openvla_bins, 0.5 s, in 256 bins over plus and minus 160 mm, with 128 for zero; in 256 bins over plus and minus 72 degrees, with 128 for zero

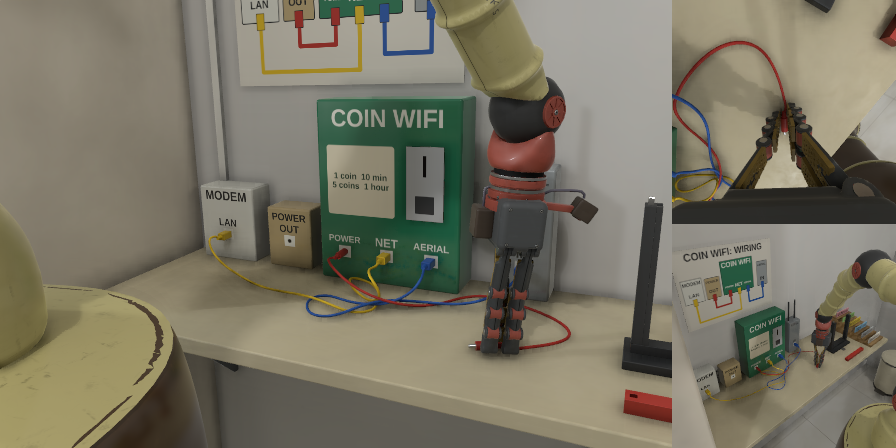R 203 138 745, -4 97 25, -2 25 -97, 11. Camera 350, -3 -97 -25

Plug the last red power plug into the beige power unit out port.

90 91 151 129 163 135 0
